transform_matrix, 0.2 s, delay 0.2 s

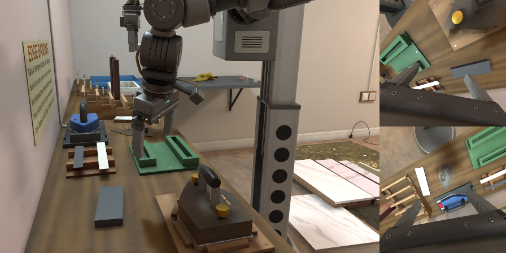R 457 5 325, 0 0 -100, 0 100 0, 110. L 354 572 141, 10 -28 -95, 52 83 -19, 110. Camera 315 1281 367, -6 -96 -26, -100 6 1
right matrix: -1.000 0.000 0.000 0.457 0.000 1.000 -0.001 0.005 0.000 -0.001 -1.000 0.325; gripper: 0.110
left matrix: -0.849 0.518 0.103 0.354 0.475 0.834 -0.282 0.572 -0.232 -0.190 -0.954 0.141; gripper: 0.110

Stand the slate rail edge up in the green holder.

right matrix: -1.000 0.000 0.000 0.457 0.000 1.000 -0.001 0.005 0.000 -0.001 -1.000 0.326
left matrix: -0.629 0.776 0.038 0.389 0.746 0.617 -0.250 0.551 -0.218 -0.128 -0.968 0.108
